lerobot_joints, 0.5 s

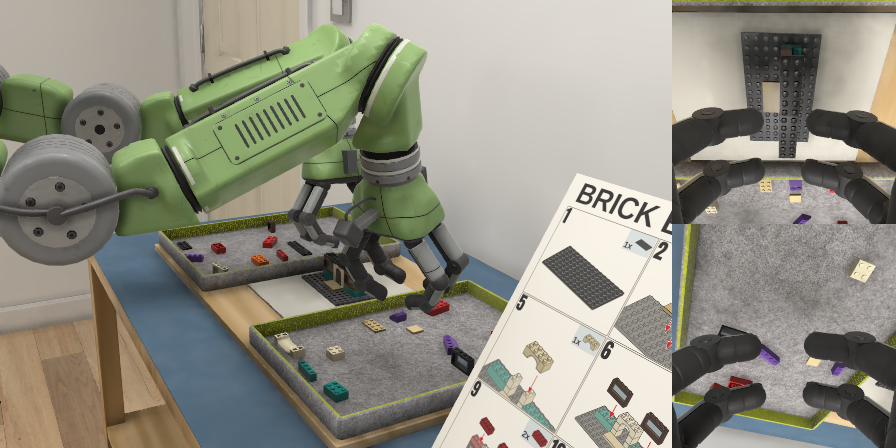R joints 9 -24 86 53 54 -129 -75, 523 -230 101, 22 10 -97, -43 90 0, 24, tips 18 -20 130, 18 20 130, -18 20 131, -18 -20 131. L joints -18 14 52 46 62 -139 -106, 562 2 80, 0 -16 -99, 100 0 0, 25, tips 18 20 131, 18 -20 130, -18 -20 131, -18 20 131. Torso joints 664. Base. Camera 113 -865 425, 43 85 -31, 89 -45 1
{"right_j1.pos": 8.6, "right_j2.pos": -24.0, "right_j3.pos": 86.1, "right_j4.pos": 52.9, "right_j5.pos": 54.5, "right_j6.pos": -129.1, "right_j7.pos": -74.8, "right_grip.pos": 19, "right_thumb_x.pos": 18.4, "right_thumb_y.pos": -20.4, "right_thumb_z.pos": 130.2, "right_index_x.pos": 18.4, "right_index_y.pos": 20.0, "right_index_z.pos": 130.5, "right_middle_x.pos": -18.4, "right_middle_y.pos": 19.7, "right_middle_z.pos": 130.8, "right_ring_x.pos": -18.4, "right_ring_y.pos": -20.2, "right_ring_z.pos": 130.5, "left_j1.pos": -17.9, "left_j2.pos": 13.5, "left_j3.pos": 52.1, "left_j4.pos": 46.1, "left_j5.pos": 62.3, "left_j6.pos": -139.1, "left_j7.pos": -105.6, "left_grip.pos": 19, "left_thumb_x.pos": 18.4, "left_thumb_y.pos": 20.4, "left_thumb_z.pos": 130.8, "left_index_x.pos": 18.4, "left_index_y.pos": -20.1, "left_index_z.pos": 130.4, "left_middle_x.pos": -18.4, "left_middle_y.pos": -19.9, "left_middle_z.pos": 130.6, "left_ring_x.pos": -18.4, "left_ring_y.pos": 19.7, "left_ring_z.pos": 130.6, "t1.pos": 663.6, "forward.pos": 0.0, "left.pos": 0.0, "turn_left.pos": 0.0}

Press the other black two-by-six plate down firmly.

{"right_j1.pos": 8.6, "right_j2.pos": -23.9, "right_j3.pos": 86.1, "right_j4.pos": 52.9, "right_j5.pos": 54.5, "right_j6.pos": -129.1, "right_j7.pos": -74.8, "right_grip.pos": 19, "right_thumb_x.pos": 18.4, "right_thumb_y.pos": -20.4, "right_thumb_z.pos": 130.2, "right_index_x.pos": 18.4, "right_index_y.pos": 19.6, "right_index_z.pos": 130.4, "right_middle_x.pos": -18.4, "right_middle_y.pos": 19.0, "right_middle_z.pos": 130.4, "right_ring_x.pos": -18.4, "right_ring_y.pos": -19.5, "right_ring_z.pos": 130.4, "left_j1.pos": -18.6, "left_j2.pos": 14.0, "left_j3.pos": 48.3, "left_j4.pos": 47.2, "left_j5.pos": 59.2, "left_j6.pos": -135.0, "left_j7.pos": -108.3, "left_grip.pos": 8, "left_thumb_x.pos": 18.4, "left_thumb_y.pos": 12.6, "left_thumb_z.pos": 130.8, "left_index_x.pos": 18.4, "left_index_y.pos": -11.5, "left_index_z.pos": 130.4, "left_middle_x.pos": -18.4, "left_middle_y.pos": -11.3, "left_middle_z.pos": 130.7, "left_ring_x.pos": -18.4, "left_ring_y.pos": 11.1, "left_ring_z.pos": 130.7, "t1.pos": 663.6, "forward.pos": 0.1, "left.pos": 0.0, "turn_left.pos": 0.0}
